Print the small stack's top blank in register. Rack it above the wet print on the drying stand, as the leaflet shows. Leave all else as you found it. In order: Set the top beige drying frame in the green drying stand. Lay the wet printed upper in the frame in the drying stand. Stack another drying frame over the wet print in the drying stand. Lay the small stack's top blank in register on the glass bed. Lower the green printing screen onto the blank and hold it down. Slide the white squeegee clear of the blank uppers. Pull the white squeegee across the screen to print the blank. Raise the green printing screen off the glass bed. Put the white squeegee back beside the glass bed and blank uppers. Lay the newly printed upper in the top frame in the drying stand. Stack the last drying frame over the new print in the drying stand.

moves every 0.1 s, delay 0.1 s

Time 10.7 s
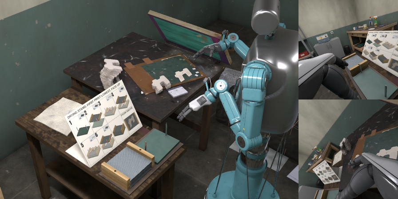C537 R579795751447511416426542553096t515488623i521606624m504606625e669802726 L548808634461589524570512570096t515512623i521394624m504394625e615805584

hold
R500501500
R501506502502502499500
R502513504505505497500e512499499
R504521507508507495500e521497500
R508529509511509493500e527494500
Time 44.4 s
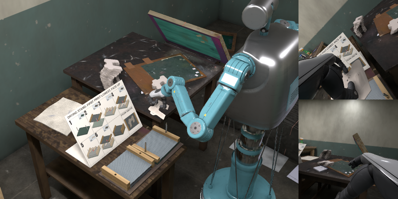C537 R643822751430567477439459567096t515488623i521606624m504606625e736752722 L509814650499600500589500454018t517476607i518432608m506455565e555785571

B495516501
hold
hold
hold
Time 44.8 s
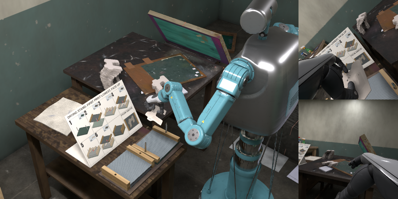C537 R641822746430567477438459567096t515488623i521606624m504606625e734752719 L507815644500600500589500455018t517476607i518432608m506455565e554785567

hold
L500500498
hold
hold
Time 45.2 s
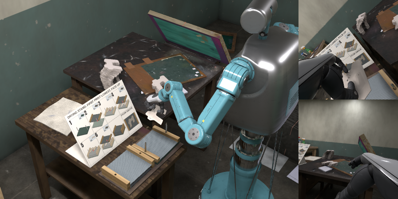C537 R641823746430567477438459567096t515488623i521606624m504606625e734752719 L507814644499600500589500455018t517476607i518432608m506455565e554785567

hold
L500502500
L500510500
L499521500
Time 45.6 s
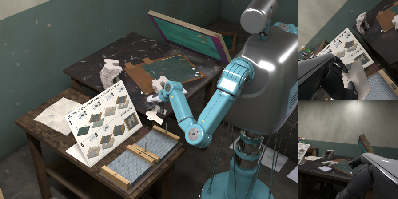C537 R641823746430567477438459567096t515488623i521606624m504606625e734752719 L507815644499600500589500455018t517476607i518432608m506455565e555786567

L499534499
L498542499
L499547499
L499547500
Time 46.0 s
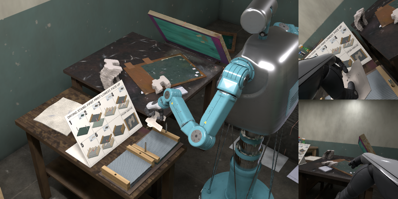C537 R641823746430567477438459567096t515488623i521606624m504606625e734752719 L506830644500600499589500455018t517476607i518432608m506455565e560789567

L499548499
L498547499
L499546499
L499542500
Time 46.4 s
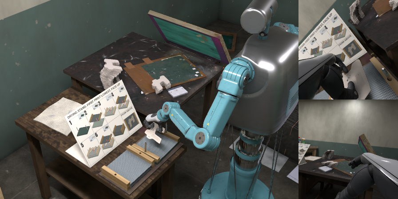C537 R641823746430567477438459567096t515488623i521606624m504606625e734752719 L506850644500600499589500455018t517476607i518432608m506455565e565794571

L499534500
L499525500
L500518500
L501513500
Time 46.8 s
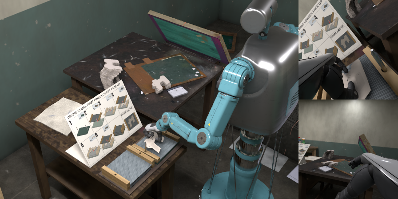C537 R641823746430567477438459567096t515488623i521606624m504606625e734752719 L505864644500600500589500455018t517476607i518432608m506455565e567796575

L500507500
hold
hold
Lt499499500
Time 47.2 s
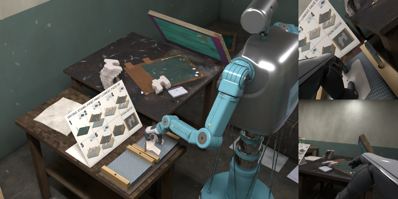C537 R641823746430567477438459567096t515488623i521606624m504606625e734752719 L505866644499600500589501455018t517476607i518432608m506455565e568797575

Lt500499500i500501500
Lt500501500i500499500
Lt500502500i500498500
Lt500503500i500497500
Lt500503500i500496500
Lt499506500i499493500m500500501
Lt498506500i498493500m500501505
Lt498506500i498493500m500500506
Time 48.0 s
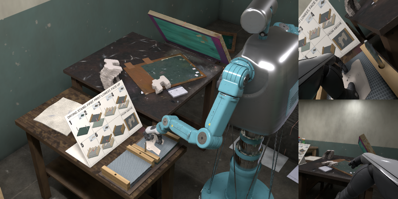C537 R641823746430567477438459567096t515488623i521606624m504606625e734752719 L505866644499600500589500455025t516480606i517427607m506455565e567797575

Lt499504500i498495501m500500506
L500500499i499499501m500501505
L500494499t501499500i500501500
L500485499t501494499i501506499m500501500
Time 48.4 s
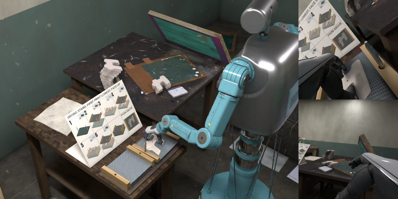C537 R641823746430567477438459567096t515488623i521606624m504606625e734752719 L505866644500600500589500455030t515484607i516422608m506456573e567796575

L500474500t502489498i502510497m500500497e494493490
L500466500t501487497i502512496m500500497e492491488
L500459500t500503500i499497501m500500502e491490488
L500456500e490490489
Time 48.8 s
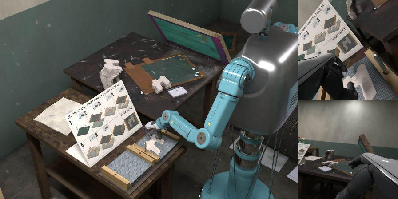C537 R641823746430567477438459567096t515488623i521606624m504606625e734752719 L505854643499600500589501455013t517473605i518433604m506457571e565793570

L500457500e489490491
L500461500t500504501
L499470500
L500480500
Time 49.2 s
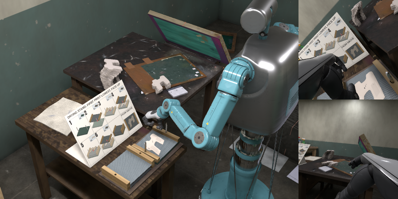C537 R641823746430567477438459567096t515488623i521606624m504606625e734752719 L506836643499600500589501455026t516482606i516424607m506457574e561789567

L500490501
hold
hold
L500500500
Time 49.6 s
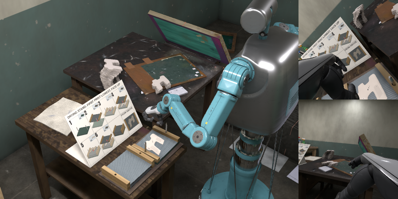C537 R641823746430567477438459567096t515488623i521606624m504606625e734752719 L506833644499600500589500455027t516482607i516424607m506457574e560789567

hold
Lt500501501i500499502m500500501
Lt501505508i500493510m500499511
Lt502515516i501482517m498488533
Lt500524515i503476514m498459547
Lt497524508i504482507m498445539
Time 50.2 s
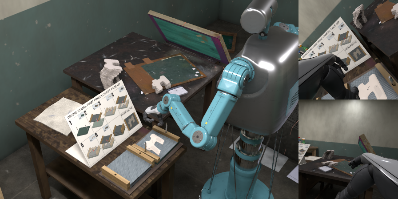C537 R641823746430567477438459567096t515488623i521606624m504606625e734752719 L506833644499600500589500455055t518496621i517406624m504446607e560789567

Lt500516501i504492501m500454518
Lt499508500i503495500m500471503
Lm500486499
hold
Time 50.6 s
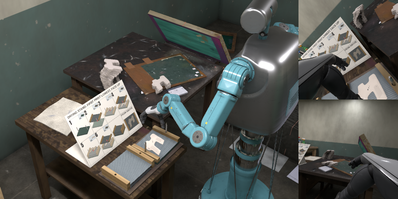C537 R641823746430567477438459567096t515488623i521606624m504606625e734752719 L506833644499600500589500455096t516512623i521394624m504396625e560789567

Lt499500500
hold
L499500499500499500500t500493501i500502500m500503500
L494500491501495499500t500488501i500508500m500509500
L488499482501490499500t500484501i500511500m500513500
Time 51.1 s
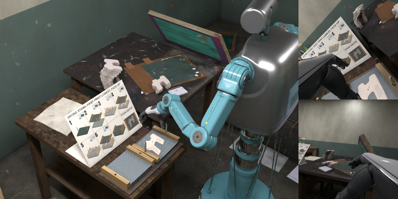C537 R641823746430567477438459567096t515488623i521606624m504606625e734752719 L505833642500600500590500457093t516506624i521399626m504397625e560789566

L483498474502485499500t499487500i500509499m500513500
L480498470502483498500t500487500i500510499m500513500
L479499469502482498500t500486500i500513500m500512500
L479499468502482498500t500491500i500514500m500512500
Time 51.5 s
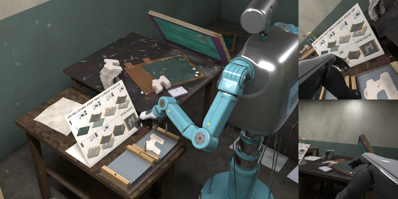C537 R641823746430567477438459567096t515488623i521606624m504606625e734752719 L497832631502600503598499480061t515489624i521414625m504413625e561788563

L479498469502482498500t500494500i500507500m500511500
L479498469502482498500t500497500i500505500m500505500
L479499469502482498500i500504500m500504500e498497497
L479499468502482498500t500495500i500505500m500501500
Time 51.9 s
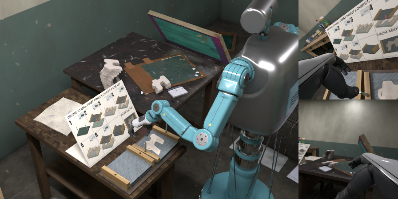C537 R641823746430567477438459567096t515488623i521606624m504606625e734752719 L488831618504600508600495506045t515483624i521423625m504423625e562787562

L479500468502481498500t499500500i500501500
L480503469502481498500t500494499i500504500m500502500
L480505469502482498500t500501500i500499500m500501500
L479507469501482498500
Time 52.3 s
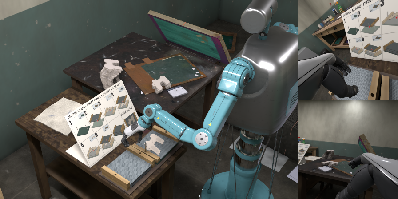C537 R641823746430567477438459567096t515488623i521606624m504606625e734752719 L479832604505599513594491532039t515479624i521426625m504425625e560787563

L479509468501482498500
L479511469502482499500
L479513469502482499500
L480516469502482498500
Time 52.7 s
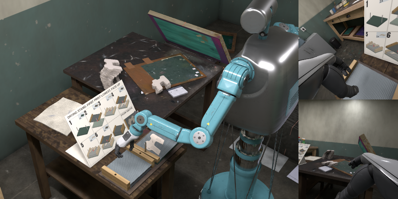C537 R641823746430567477438459567096t515488623i521606624m504606625e734752719 L470837591504598517582487555042t515482624i521424625m504425625e556787567

L480516469502482498500
L480516469501483499500
L483514475501486499500
L488510482501489499500
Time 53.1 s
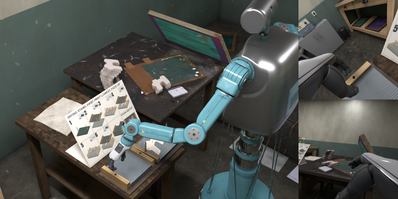C537 R641823746430567477438459567096t515488623i521606624m504606625e734752719 L462843579502598521566483573042t515482624i521424625m504425625e549785573

L494505490500494500500
L498502496
hold
hold
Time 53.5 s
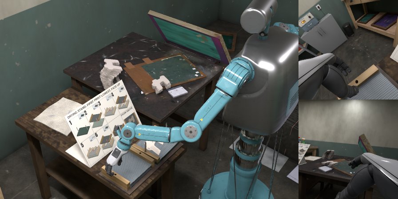C537 R641823746430567477438459567096t515488623i521606624m504606625e734752719 L460845576502598521562483576042t515482624i521424625m504425625e547784574

L500511501
L500522500
L500526500
L499523500
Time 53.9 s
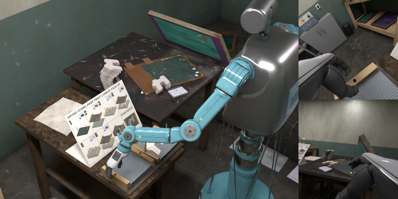C537 R641823746430567477438459567096t515488623i521606624m504606625e734752719 L460852576502598521562483576042t515482624i521424625m504425625e546785577

L500519500
L500515500
L500509500
hold
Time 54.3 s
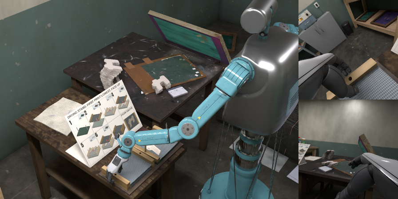C537 R641823746430567477438459567096t515488623i521606624m504606625e734752719 L460859576502598521562483576042t515482624i521424625m504425625e545785580

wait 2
Lt500495500i500504500m500505500
hold
Li500504500
Lt500496500i500504500m500505500
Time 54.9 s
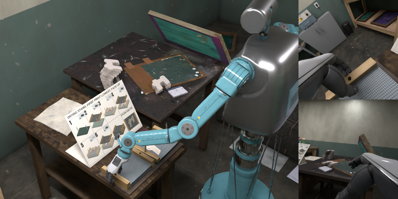C537 R641823746430567477438459567096t515488623i521606624m504606625e734752719 L460859576501598521562483576035t515478624i521428625m504429625e545785580

Lt500496500i500504500
Lt500496500i500504500m500504500
Lt500496500i500504500m500505500
Lt500496500i500504500
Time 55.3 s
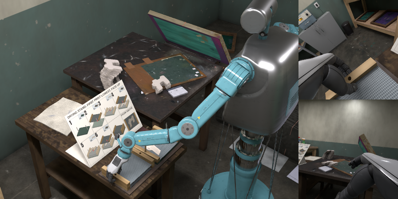C537 R641823746430567477438459567096t515488623i521606624m504606625e734752719 L460859576501598521562483576026t515474624i521432625m504433625e545785580

Lt500496500i500504500m500505500
Lt500496500i500504500m500499500
Lt500501500i500504500m500499500
Lt500499499i500499500m500501499
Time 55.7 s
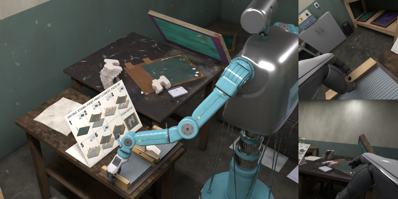C537 R641823746430567477438459567096t515488623i521606624m504606625e734752719 L460858576501598521562483576021t515472625i521436625m504435625e545785580

Lt500491498i500504499m500505499
Lt501483495i500509497m500507498
Lt502478493i499513496m500508497
hold
Lm501508497
Li500512496
L500494499501499499500
L500484499502499499500
